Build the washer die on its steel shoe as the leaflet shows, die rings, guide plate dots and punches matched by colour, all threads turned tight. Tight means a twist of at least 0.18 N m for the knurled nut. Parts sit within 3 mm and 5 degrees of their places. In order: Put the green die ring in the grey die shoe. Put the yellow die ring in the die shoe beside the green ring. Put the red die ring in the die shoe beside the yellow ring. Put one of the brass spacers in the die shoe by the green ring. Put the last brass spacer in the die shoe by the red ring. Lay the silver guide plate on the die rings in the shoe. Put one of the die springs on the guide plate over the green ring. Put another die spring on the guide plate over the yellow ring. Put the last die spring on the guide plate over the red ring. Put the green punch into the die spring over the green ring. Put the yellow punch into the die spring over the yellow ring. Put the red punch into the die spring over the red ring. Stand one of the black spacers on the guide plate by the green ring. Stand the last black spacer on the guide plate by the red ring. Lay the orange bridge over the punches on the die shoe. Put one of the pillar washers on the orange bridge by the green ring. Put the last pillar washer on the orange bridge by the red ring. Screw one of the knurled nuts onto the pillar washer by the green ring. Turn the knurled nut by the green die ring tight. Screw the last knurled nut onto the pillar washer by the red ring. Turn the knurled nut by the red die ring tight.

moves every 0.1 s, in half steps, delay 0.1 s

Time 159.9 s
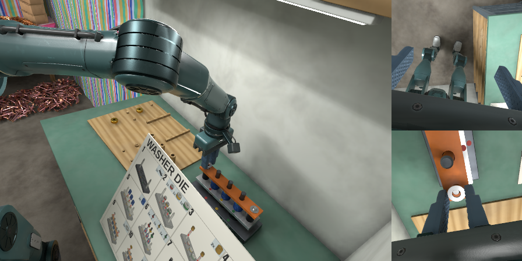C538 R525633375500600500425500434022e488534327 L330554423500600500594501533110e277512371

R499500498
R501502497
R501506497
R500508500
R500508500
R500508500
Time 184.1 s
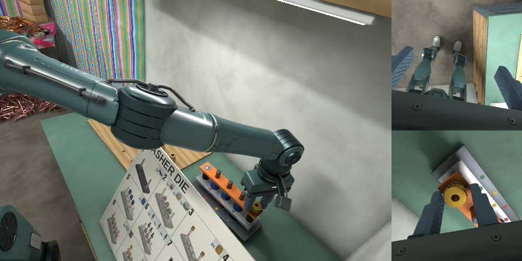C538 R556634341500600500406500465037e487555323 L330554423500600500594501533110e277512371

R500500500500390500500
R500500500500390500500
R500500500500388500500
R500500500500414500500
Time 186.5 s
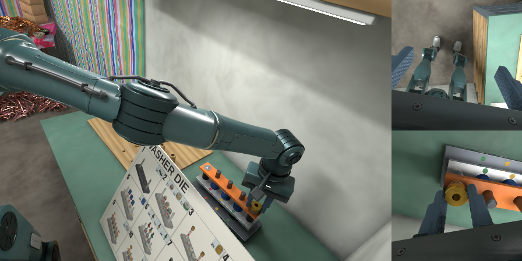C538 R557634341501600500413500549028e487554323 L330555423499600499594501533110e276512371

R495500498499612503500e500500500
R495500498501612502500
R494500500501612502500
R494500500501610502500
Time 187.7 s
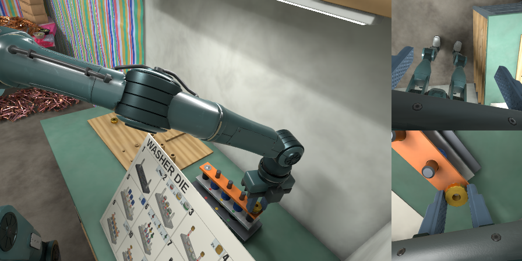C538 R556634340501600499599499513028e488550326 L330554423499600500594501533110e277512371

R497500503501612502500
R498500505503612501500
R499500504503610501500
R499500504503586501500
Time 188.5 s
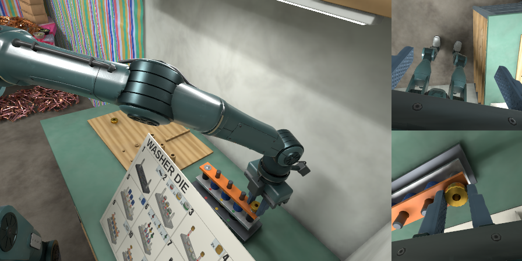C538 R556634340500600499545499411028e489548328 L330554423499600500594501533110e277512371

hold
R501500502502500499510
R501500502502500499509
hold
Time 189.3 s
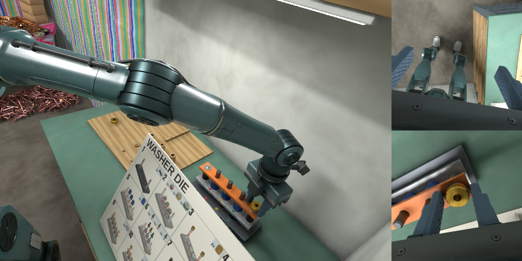C538 R556634341500600500547500412037e489548328 L330554423500600500594501533110e277512371

R499500498500392500500
R500500500500390500500
R501500502500388500500
R500500500499388498500e499510490
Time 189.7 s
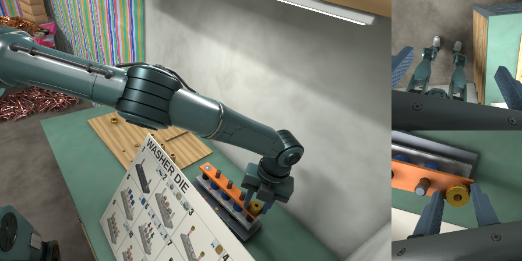C538 R556634340500600500597500475037e488549326 L330554423500600500594501533110e277512371

R500500500499390498500
R500500500500390500500
R500500500500388500500
R500500500500388500500
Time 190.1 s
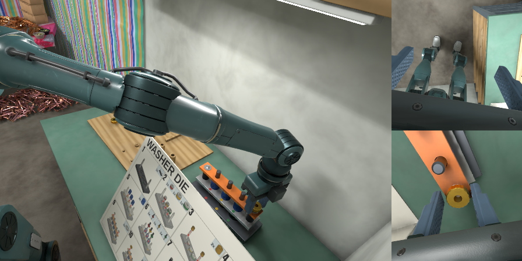C538 R556634341500600500583500555037e488551325 L330554423500600500594501533110e276512371

R500500500500390500500
R500500500502390499500
R500500500502388499500
R500500500500388500500
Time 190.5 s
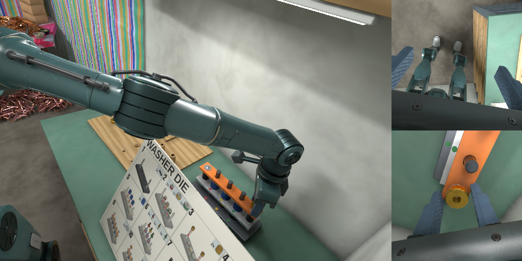C538 R556634341500600500515500599037e488552324 L330554423500600499594501533110e276512371

R500500500500390500500
R500500500501390497500
R500500500501390497500
R499500498500388500500e499514496
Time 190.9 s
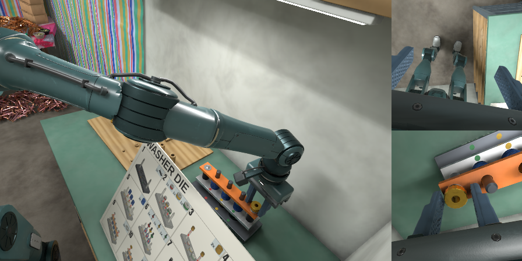C538 R556634341500600500437500578037e487553323 L330554423500600499594501533110e276512371

R500500500500388500500
R500502500500390500500
R500500500500390500500
R500500500500388500500
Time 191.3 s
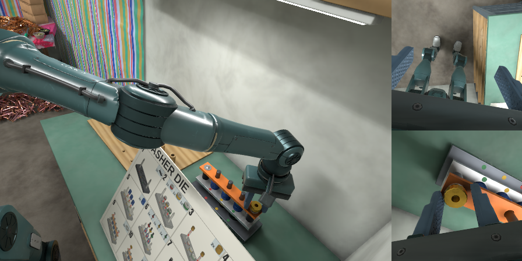C538 R556634340500600500400500505037e487555323 L330554423500600499594501533110e277512371

R500500500500388500500
R500500500500390500500
R500500500502390499500
R500500500502388499500
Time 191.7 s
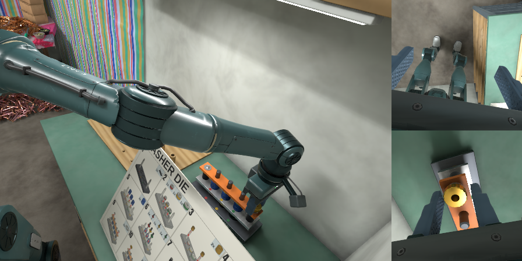C538 R556634340500600500422500437037e487556323 L330554423500600500594501533110e277512371

R500500500500388500500
R500500500500414500500
R500500500500458500500
hold
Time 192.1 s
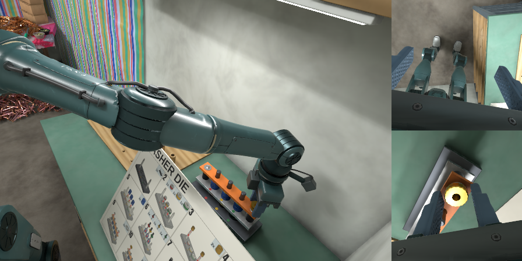C538 R556634341500600500497500400037e487556323 L330554423500600500594501533110e277512371

hold
R500500500500500500483
hold
hold
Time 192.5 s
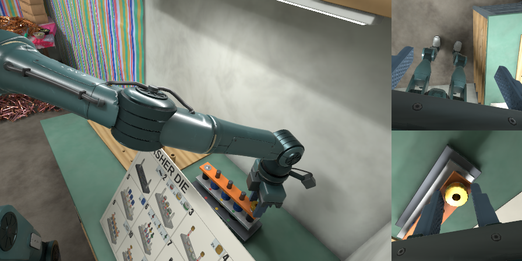C538 R556634340500600500503500400036e487556323 L330554423500600500594501533110e277512371

hold
hold
hold
R500500500500526500490
R500500500500570500500
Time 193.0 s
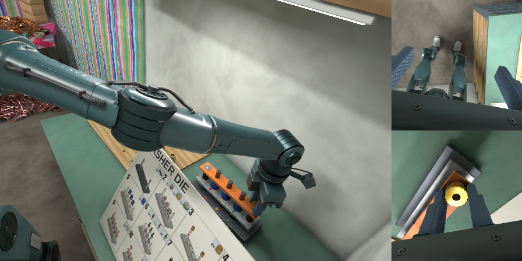C538 R556634340500600500503500400028e487556323 L330554423500600500594501533110e277512371

R500500500500600500500
R500500500500610500500e499504496
R500500500498612501500
R499500498498612501500
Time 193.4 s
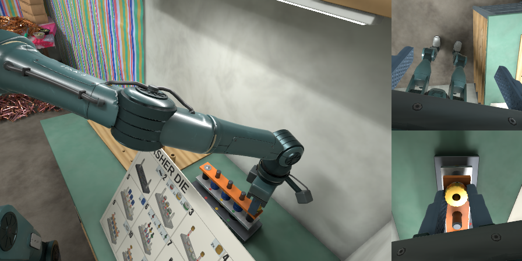C538 R556634341500600500442500419028e487556323 L330554423499600500594501533110e277512371

R499500498500610500500
R499500498499610503500
R497500497499612503500
R497500497499612503500
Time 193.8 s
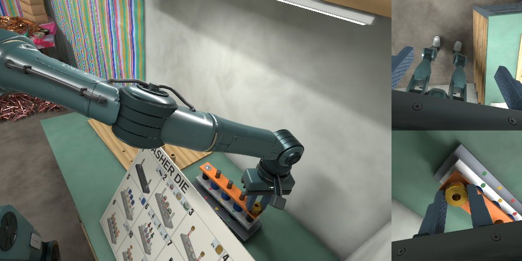C538 R556634341500600500400500499028e487555323 L330554423499600500594501533110e277512371

R497500497499612503500
R495500498501610502500
R495500498501610502500
R495500498499612503500
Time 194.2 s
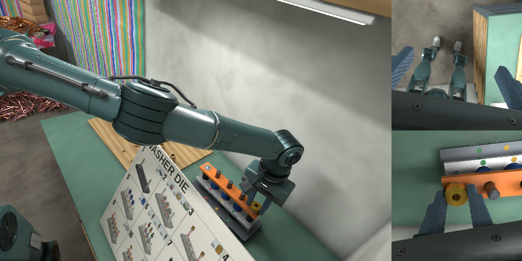C538 R557634341501600500432500573028e487554323 L330554423499600499594501533110e277512371

R495500498499612504500
R494500500501612504500
R494500500501610502500e501500497
R494500500501610502500
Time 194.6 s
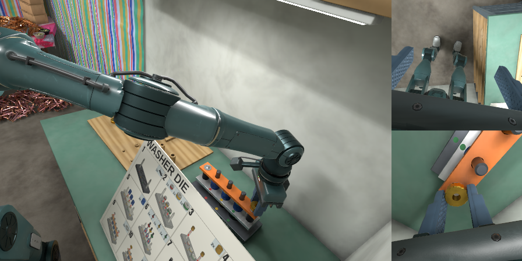C538 R557634340501600500509500600028e488552324 L330554423499600499594501533110e277512371

R494500500501612502500
R494500502501612502500
R494500502503610501500
R495500504503610501500
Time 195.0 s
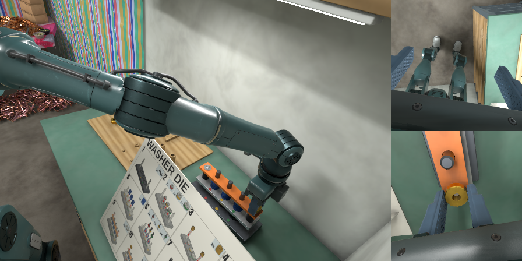C538 R557634340501600499573500568028e488552325 L330554423499600500594501533110e277512371

R495500504503610501500
R495500504503610501500
R497500503503612501500
R498500505501612502500
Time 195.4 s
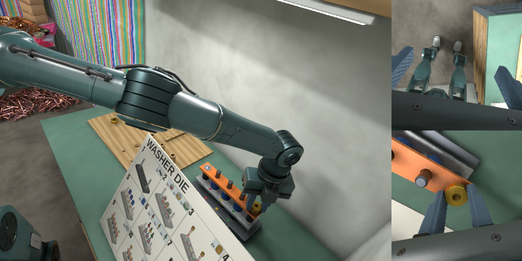C538 R556634340501600499598499482028e488550326 L330554423499600500594501533110e277512371

R498500505501610502500e499498504
R499500504503610501500
R499500504503586501500
R499500503503542501500
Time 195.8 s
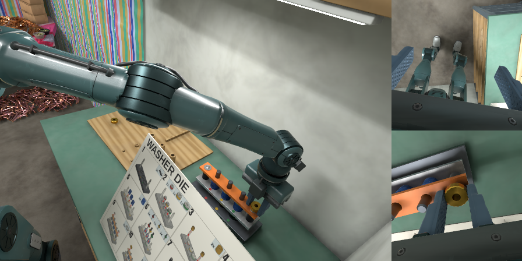C538 R556634340500600499561499421028e489549327 L330555423500600500594501533110e277512371

hold
hold
R501500502503500501510
R501500502501500502509
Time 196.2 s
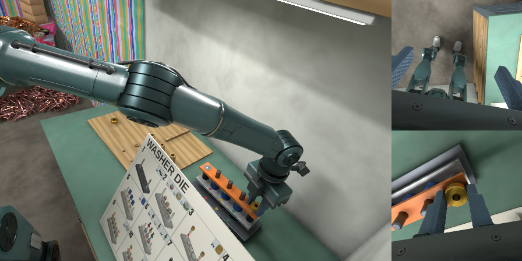C538 R556634340500600499546499411028e489548327 L330554423500600500594501533110e277512371

R500500500500500500500
hold
R499498498500492500500
R500500500500454500500
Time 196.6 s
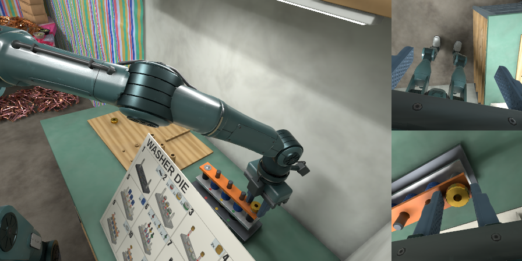C538 R556634341500600500546500411037e489549328 L330554423500600500594501533110e277512371

R500500500500416500500
R500500500502398499500
R500500500500392500500
R500500500500392500500
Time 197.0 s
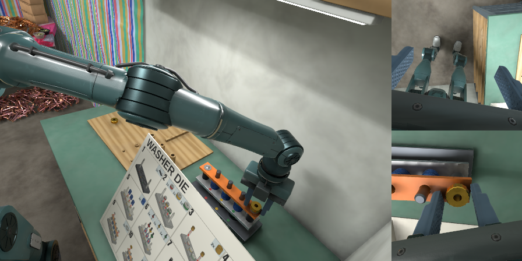C538 R556634340500600500589500455037e488549326 L330554423500600500594501533110e277512371

R500500500500392500500
R500500500500392500500
R500500500500392500500
R499500498499392498500
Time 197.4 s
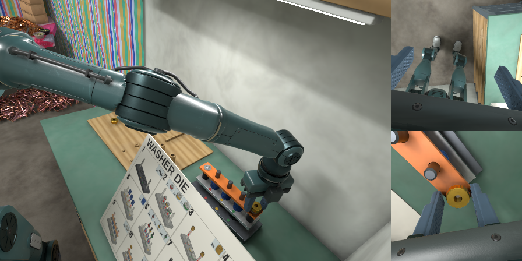C538 R556634341500600500594500534037e488551326 L330554423500600500594501533110e277512371

R500500500500392500500
R500500500500392500500e495514491
R501502502502392499500
R500502500502394499500
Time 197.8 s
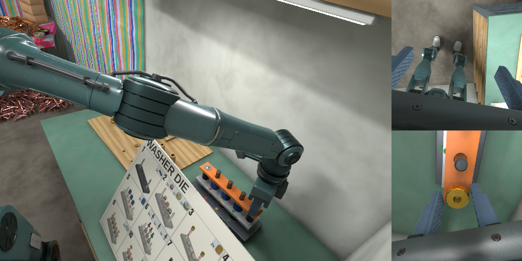C538 R556634341500600500540500591037e488552324 L330554423500600500594501533110e277512371

R500500500500392500500
R500500500500392500500
R500500500499392498500
R499500498499392498500
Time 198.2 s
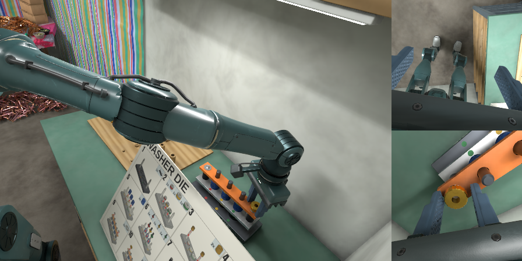C538 R556634341500600500462500592037e487554324 L330555423499600499594501533110e277512371

R499500498500392500500
R501500502500392500500
R501500502502392499500
R500500500502394499500
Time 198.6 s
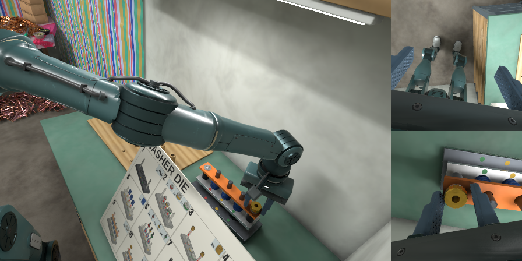C538 R556634341500600500407500536037e487554323 L330554423500600500594501533110e277512371

R500500500500394500500
R500500500500392500500
R500500500500398500500
R500500500500438500500
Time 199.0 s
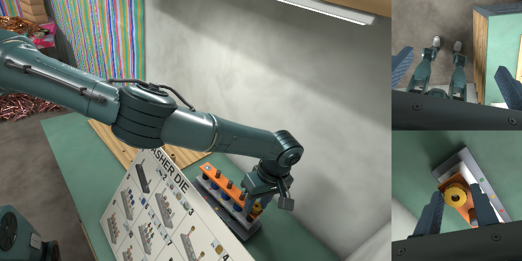C538 R556634341500600500409500458037e487555323 L330554423500600500594501533110e277512371

R500500500500478500500
hold
R500500500500500500483
hold
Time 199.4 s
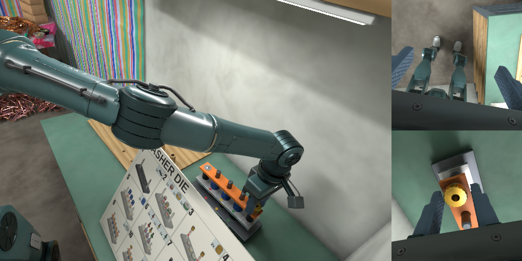C538 R556634341500600500419500442037e487556323 L330554423500600500594501533110e277512371

hold
hold
R499500498498508501500
R499500498498544501500
